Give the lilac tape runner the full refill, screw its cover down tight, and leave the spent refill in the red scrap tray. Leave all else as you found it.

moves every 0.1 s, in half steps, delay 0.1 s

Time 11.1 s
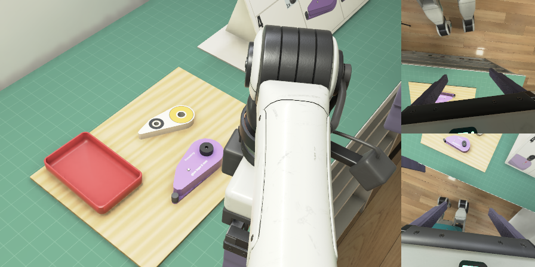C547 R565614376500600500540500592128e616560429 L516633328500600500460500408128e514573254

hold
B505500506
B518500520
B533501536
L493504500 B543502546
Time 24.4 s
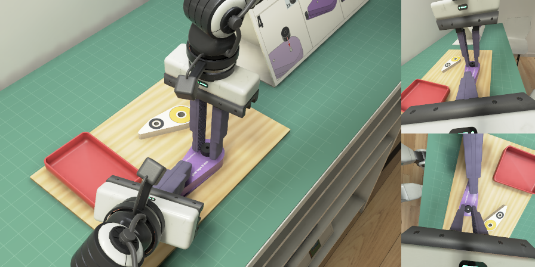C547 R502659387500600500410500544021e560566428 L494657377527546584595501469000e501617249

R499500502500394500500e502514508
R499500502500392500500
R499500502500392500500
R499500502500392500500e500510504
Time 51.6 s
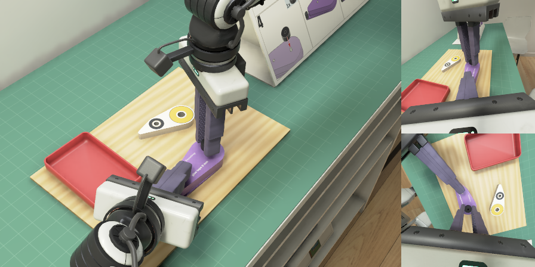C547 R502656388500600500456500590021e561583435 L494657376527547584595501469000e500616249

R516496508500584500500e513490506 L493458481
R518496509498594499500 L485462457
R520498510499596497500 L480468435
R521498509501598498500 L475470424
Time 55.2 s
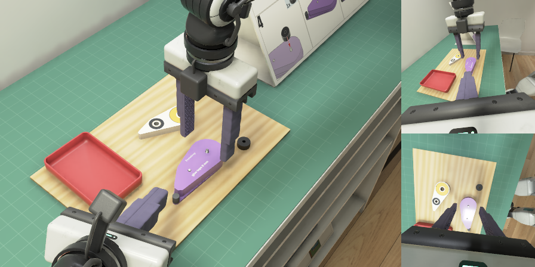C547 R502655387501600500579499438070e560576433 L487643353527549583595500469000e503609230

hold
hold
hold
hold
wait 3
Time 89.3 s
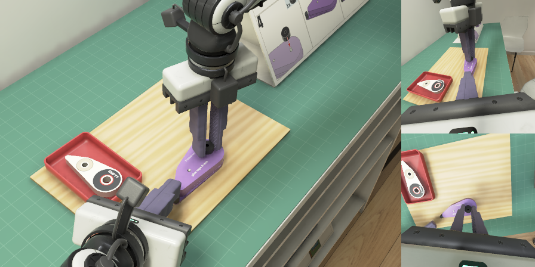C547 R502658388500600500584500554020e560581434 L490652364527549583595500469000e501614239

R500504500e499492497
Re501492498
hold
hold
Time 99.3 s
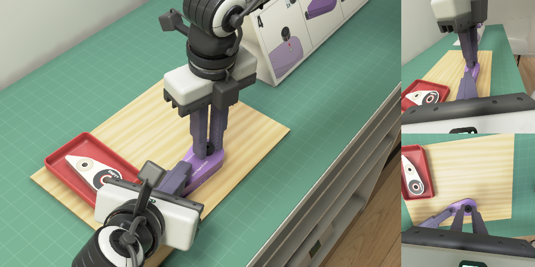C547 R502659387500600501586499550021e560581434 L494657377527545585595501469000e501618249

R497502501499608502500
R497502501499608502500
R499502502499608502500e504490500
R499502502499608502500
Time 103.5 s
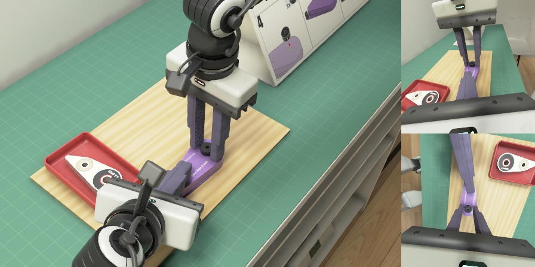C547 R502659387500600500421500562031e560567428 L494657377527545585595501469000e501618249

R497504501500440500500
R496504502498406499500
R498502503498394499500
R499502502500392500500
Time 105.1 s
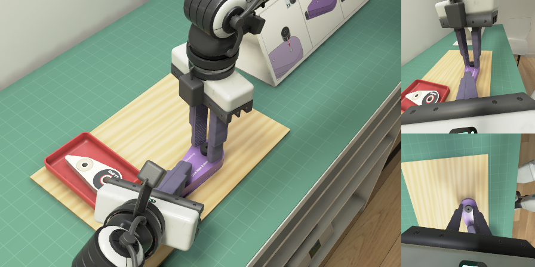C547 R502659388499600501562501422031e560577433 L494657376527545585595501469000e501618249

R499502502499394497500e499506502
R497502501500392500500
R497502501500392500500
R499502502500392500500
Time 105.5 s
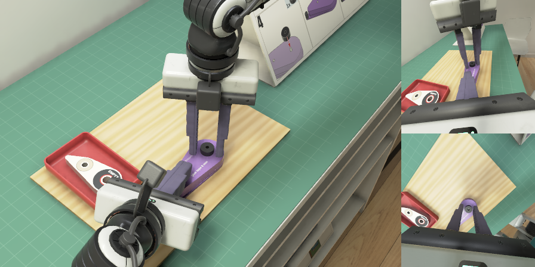C547 R502659387500600500600500504031e560580434 L494657376527545585595501469000e501618249

R497502501500392500500e500504500
R499504502501392498500
R497502501501392498500
R497502501500394500500
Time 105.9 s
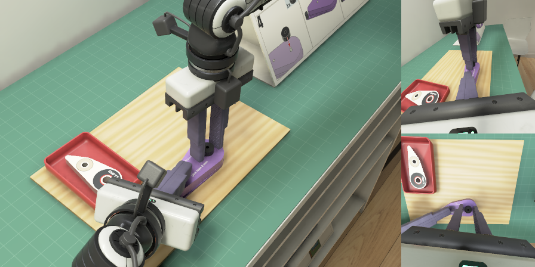C547 R502659388500600500572500570031e560582434 L494657377527545585595501469000e501618249

R499502502500394500500e500500500
R499502502500392500500
R497500501500392500500
R499502502500410500500
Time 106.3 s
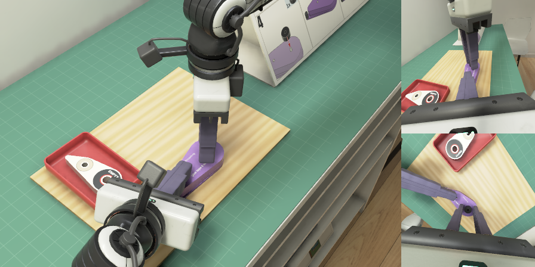C547 R502659387500600500487500599031e560583435 L494657376527545585595501469000e501618249

R499502502500452500500
hold
R497502501
R497502501500500500469
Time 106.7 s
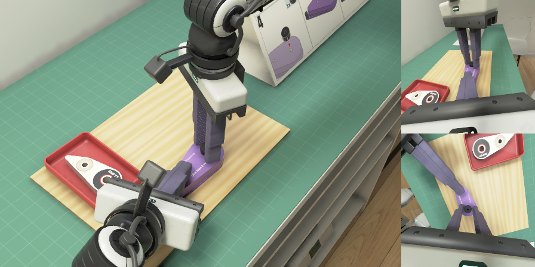C547 R502659388500600500456500590031e560584435 L494657377527545585595501469000e501618249

hold
hold
hold
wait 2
R498502503501518498500
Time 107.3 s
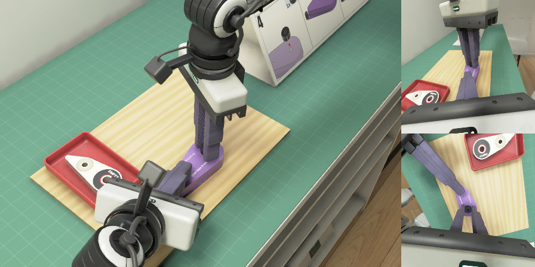C547 R502659387499600500456500590021e560584435 L494657377527545585595501469000e501618249

R498502503500560500500
R499502502500594500500e499490497
R499502502498606499500
R497502501498608499500
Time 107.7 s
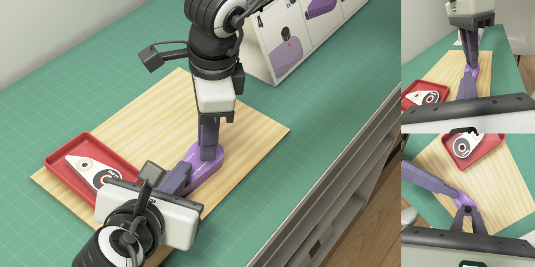C547 R502659387499600500496500600021e560583435 L494657377527545585595501469000e501618249

R497502501500608500500e499490497
R497502501500608500500
R497502501498608499500
R497502501497608501500e501490498
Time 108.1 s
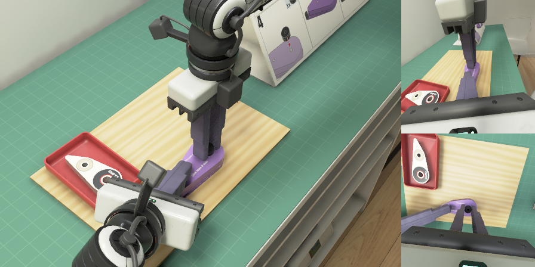C547 R502659388500600501571500570021e560582434 L494657377527545585595501469000e501618249

R497502501499608502500
R497502501500608500500
R497502501500608500500
R497502501499608502500e501492498
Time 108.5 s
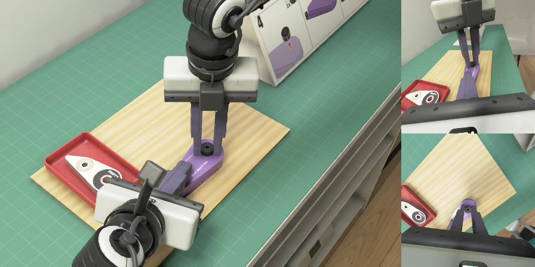C547 R502659388500600500600500494020e560580434 L494657377527545585595501469000e501618249

R496502500499606502500
R496502500500606500500
R496502500500608500500e500486496
R496504500499608502500
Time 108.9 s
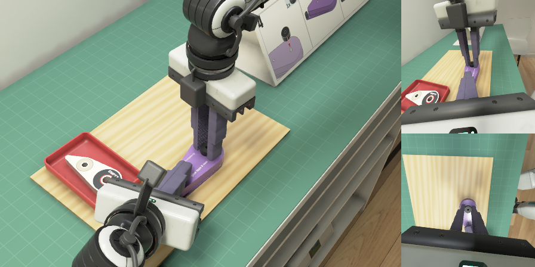C547 R502659388501600500563500422020e560578433 L494657377527545585595501469000e501618249

R494504501500608500500
R494502501500608500500
R496504502502608501500e502486497
R496504502501608503500
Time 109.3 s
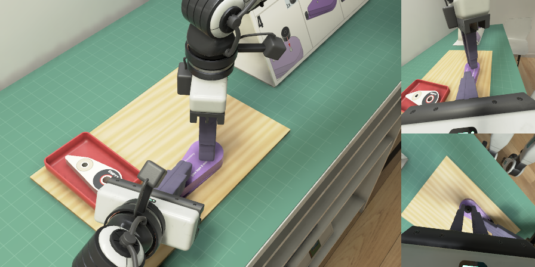C547 R502659387501600500485500401020e560576432 L494657377527545585595501469000e501618249

R496504502500608500500
R496504502500608500500e499486494
R496504502500608500500
R496504502500608500500
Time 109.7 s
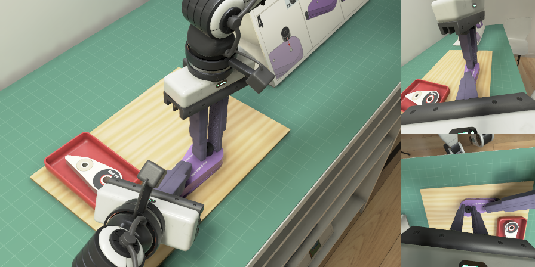C547 R502659387500600500417500445020e560573431 L494657377527545585595501469000e501618249

R498504503500608500500
R498504503500608500500e501480491
R498504503500608500500
R498504503500590500500
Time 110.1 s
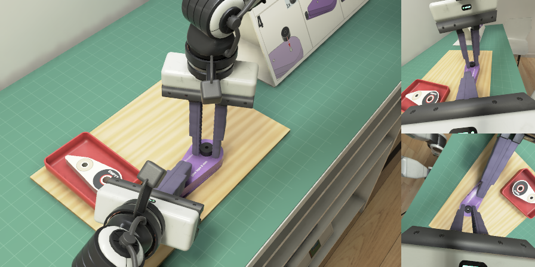C547 R502659387500600500401500515020e560569430 L494657377527545585595501469000e501618249

R498504503500548500500
hold
hold
R499504502500500500511
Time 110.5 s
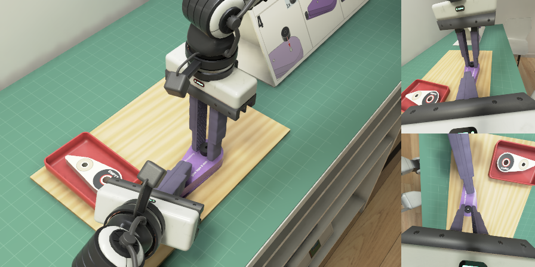C547 R502659387500600500422500562020e560568429 L494657377527545585595501469000e501618249

hold
hold
hold
R499502502500496500500
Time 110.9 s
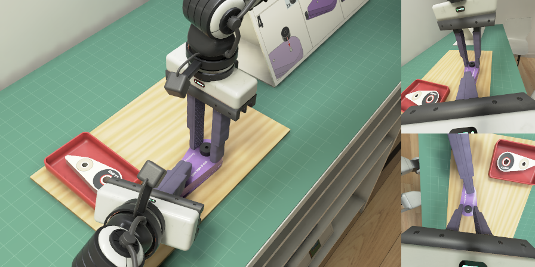C547 R502659388500600500422500562031e560568429 L494657377527545585595501469000e501618249

R497500501500462500500
R497500501500418500500
R499502502500398500500
R499504502500394500500
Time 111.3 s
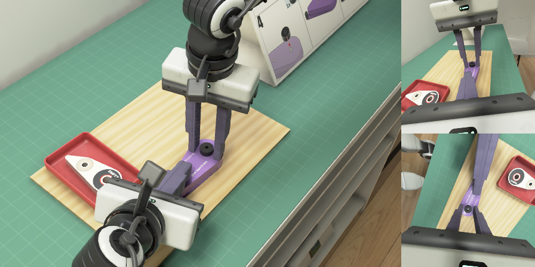C547 R502659388500600500403500525031e560569430 L494657377527545585595501469000e501618249

R497502501500392500500e500510504
R497502501500392500500
R497502501500392500500
R499502502501392498500
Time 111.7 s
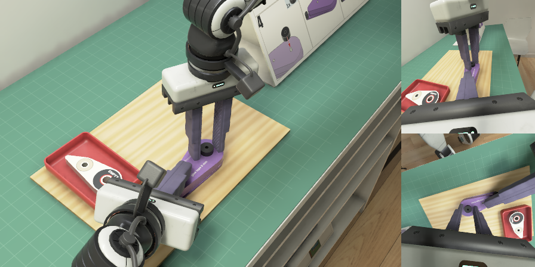C547 R502659388500600500416500446031e560572431 L494657376527545585595501469000e501618249

R499502502500392500500 L503532495
R499502502500392500500e502508504
R497502501500392500500
R497502498500392500500
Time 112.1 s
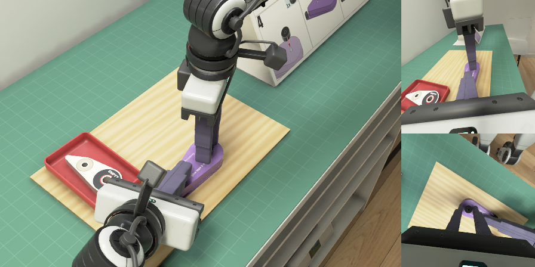C547 R502659388500600500474500404031e560575432 L494657377527545585595501469000e501618249

R499502502498392499500
R499502502498392499500e501506503
R497502501500392500500
R497502501500392500500
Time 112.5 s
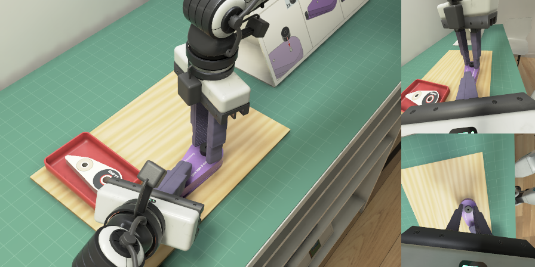C547 R502659388500600500563500422031e560578433 L494657376527545585595501469000e501618249

R499502502500394500500
R499502502500394500500
R499502502500392500500e498502499
R497502501501392498500
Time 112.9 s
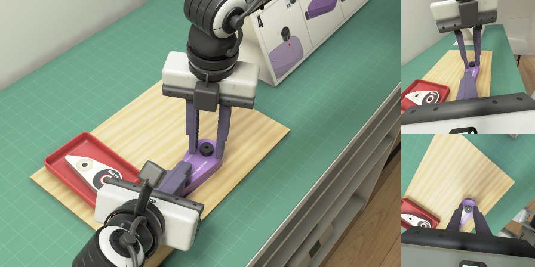C547 R502659388500600500600500493031e560580434 L494657376527545585595501469000e501618249

R497502501500392500500
R499504502500392500500
R499502502500392500500
R497502501501392498500e497502498
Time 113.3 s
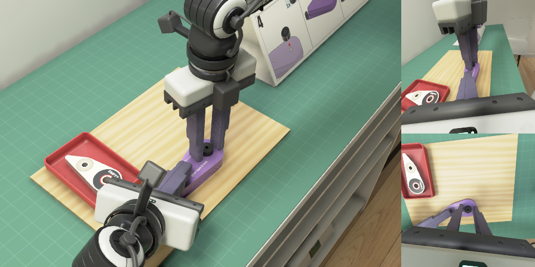C547 R502659388499600500572500570031e560582434 L494657377527545585595501469000e501618249

R497502501501392498500
R497502501500392500500
R499502502500392500500
R499502502500396500500e500500500
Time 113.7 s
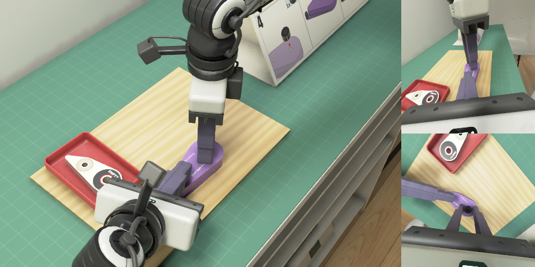C547 R502659388500600500496500600031e560583434 L494657376527545585595501469000e501618249

R499502502500430500500
R499500502500474500500
R499502502
R497502501500500500469
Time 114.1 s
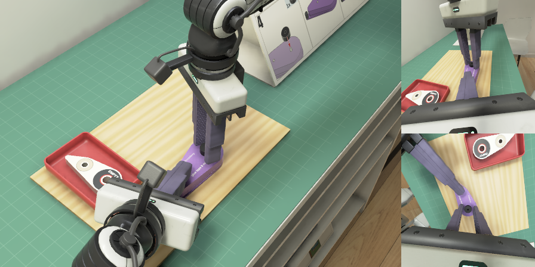C547 R502659388500600500456500590031e560584435 L494657376527545585595501469000e501618249

hold
hold
hold
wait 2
R499502502501504498500
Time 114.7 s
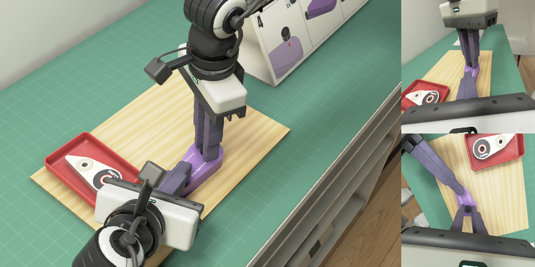C547 R502659387499600500456500590020e560584435 L494657376527545585595501469000e501618249

R499502502500538500500
R499502502498580499500
R499502502498602499500
R499502502500608500500
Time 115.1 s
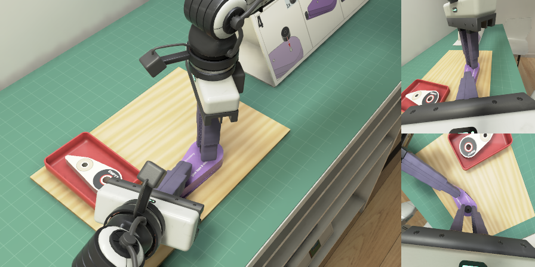C547 R502659387499600500476500597020e560584435 L494657376527545585595501469000e501618249

R499502502498608499500e499490497
R497502501498608499500
R497502501500608500500
R497502501499608502500
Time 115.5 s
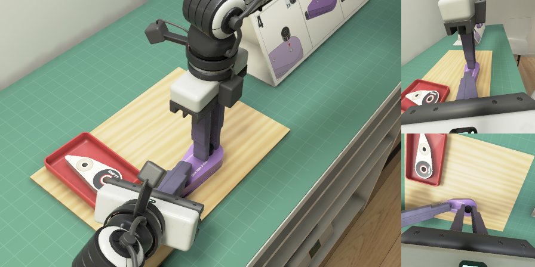C547 R502659388500600501564500577020e560582434 L494657376527545585595501469000e501618249

R497502501499606502500e501490498
R497502501497606501500
R497502501497608501500
R497502501500608500500e501490498
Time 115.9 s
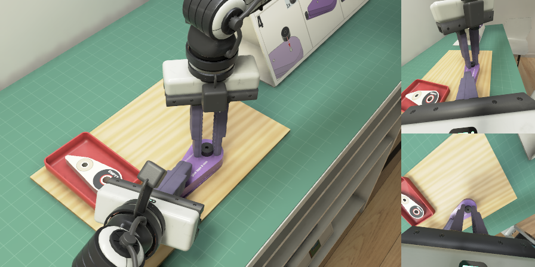C547 R502659388500600500600500506020e560580434 L494657376527545585595501469000e501618249

R497502501500608500500
R497504501499608502500
R497504501500608500500e500486496
R497504501500608500500
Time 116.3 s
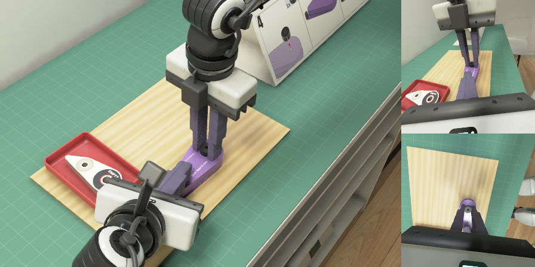C547 R502659388500600500571500430020e560579433 L494657376527545585595501469000e501618249

R497504501500608500500
R497504501500608500500
R497504501500608500500
R497504501500608500500e500486496
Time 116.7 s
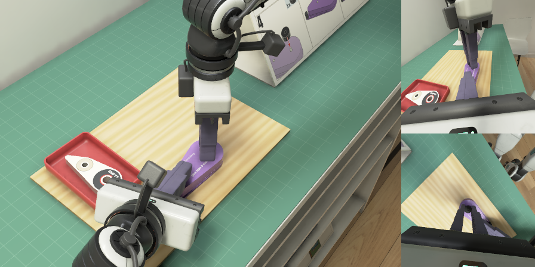C547 R502659388500600500506500400020e560576432 L494657376527545585595501469000e501618249

R497504501500608500500
R497504501500606500500
R496504502500606500500
R496504502500608500500e500484493
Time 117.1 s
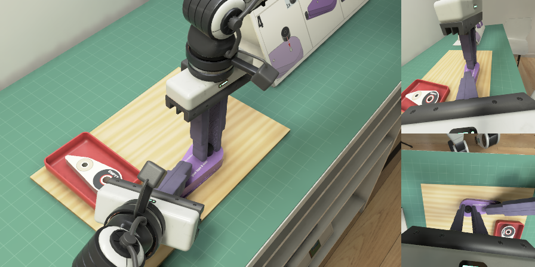C547 R502659387500600500430500428020e560574431 L494657376527545585595501469000e501618249

R498504503500608500500
R499504502500608500500
R499504502500608500500
R499504502500606500500e500482493
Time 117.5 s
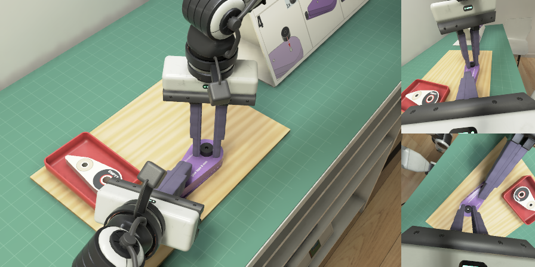C547 R502659387500600500401500514020e560571430 L494657376527545585595501469000e501618249

R499504502500570500500
R499504502500526500500
hold
hold
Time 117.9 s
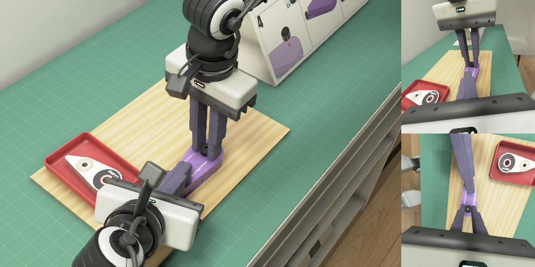C547 R502659387500600500421500561020e560568429 L494657376527545585595501469000e501618249

R499504502500500500511
hold
hold
hold
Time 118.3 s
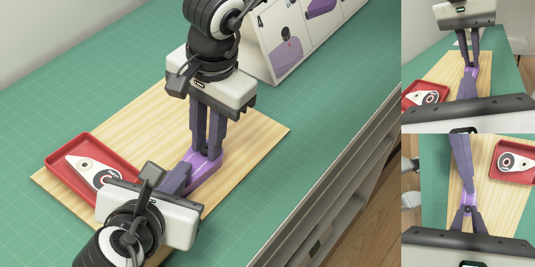C547 R502659387500600500422500562021e560568429 L494657376527545585595501469000e501618249

R499502502500480500500
R499502502500438500500
R497504501498406499500
R497504501500394500500
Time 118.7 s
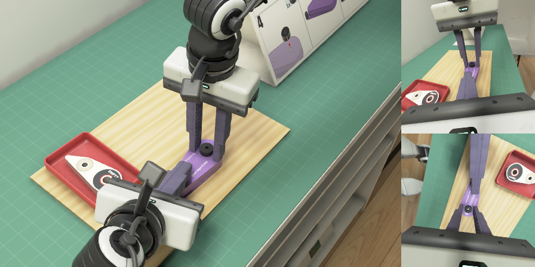C547 R502660387500600500406500534031e560569430 L494657376527545585595501469000e501618249

R498502503500392500500
R498502503500392500500e499508502
R496504502500392500500
R497502501500392500500
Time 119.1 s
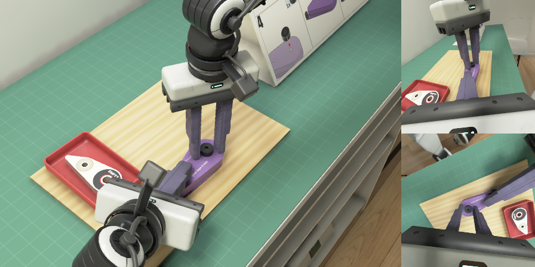C547 R502660388500600500411500454031e560572431 L494657377527545585595501469000e501618249

R499502502500392500500
R499502502500392500500
R497502501500392500500e501508503
R497504501500392500500
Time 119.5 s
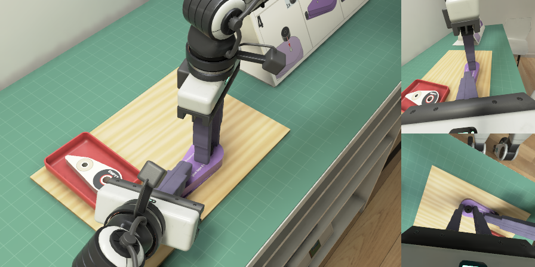C547 R502660388500600500465501406031e560576432 L494657376527545585595501469000e501618249

R499504502500392500500
R499504502498392499500
R499504502501392498500e499506502
R499502502501392498500
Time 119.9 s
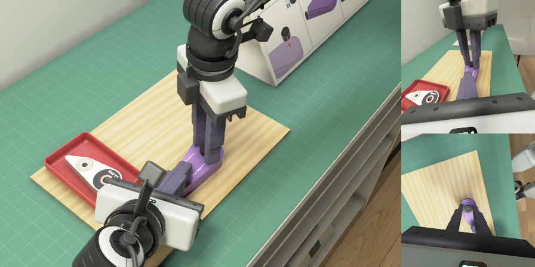C547 R502660387500600500555500416031e560578433 L494657376527545585595501469000e501618249

R500504504500392500500
R498504503500392500500
R498504503500392500500e498502499
R497504501500392500500
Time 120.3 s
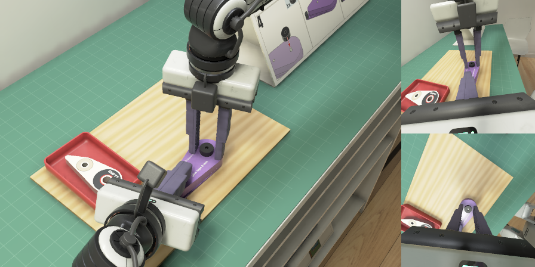C547 R502660387500600500599500484031e560580434 L494657376527545585595501469000e501618249

R498504503500392500500
R498504503500392500500
R496504502502392501500
R496504502502392501500e497502498
